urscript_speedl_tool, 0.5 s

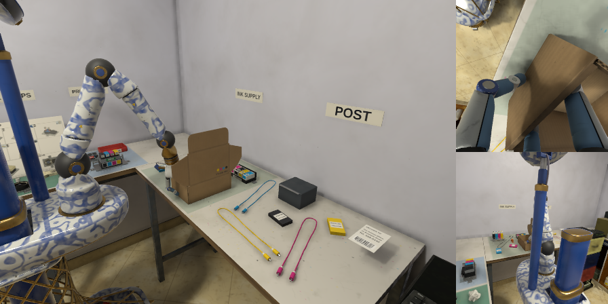R -211 569 1016, 15 98 12, 78 -19 60, 18, tips 0 -19 147, 14 8 147, -13 8 147. Base. Camera 602, 0 36 93, 100 0 0

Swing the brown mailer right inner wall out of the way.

speedl(in_tool([0.000, 0.000, 0.000, 0.00, 0.00, 0.00]), a=5)
rq_move(255)
set_thumb([0.000, 0.003, -0.002])
set_index([-0.012, -0.006, -0.002])
set_middle([0.012, -0.007, -0.001])
set_base([0.000, 0.000, 0.000])
